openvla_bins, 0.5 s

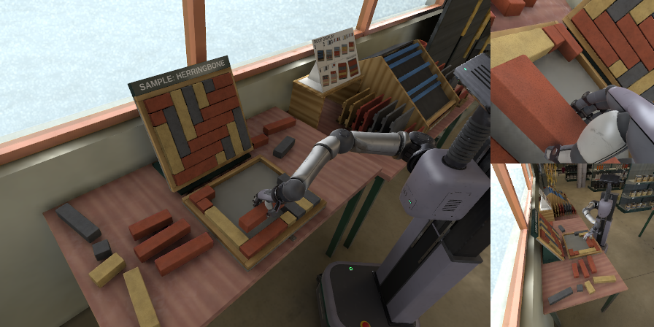R 63 172 1073, -8 76 65, -68 -51 52, 43, tips 12 12 105, 18 67 106, 3 67 105, -10 67 102. Base. Camera 1720, 6 -75 -66

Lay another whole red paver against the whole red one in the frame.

126 145 141 128 128 128 88 128 128 128 128 128 128 128 128 128 128 128 128 128 128 128
